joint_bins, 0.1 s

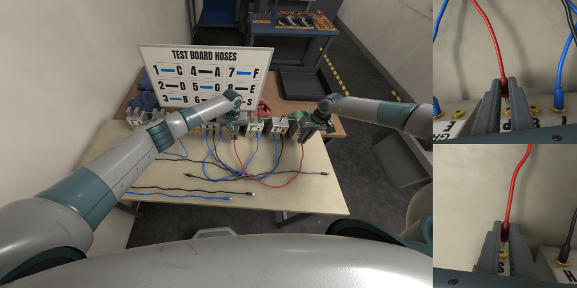R joints 70 61 -99 84 -98 62 -146, 576 -505 61, 0 0 -100, 16 99 0, 12. L joints 59 -6 -75 56 60 -81 50, 631 -151 61, -2 -13 -99, 15 98 -13, 12. Torso joints 901. Base. Head -5 56. Camera 128 -10 763, 55 -5 -83, -9 -100 0

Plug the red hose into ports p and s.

128 127 128 126 129 128 127 0 129 127 128 125 128 129 126 0 128 128 128 128 128 128
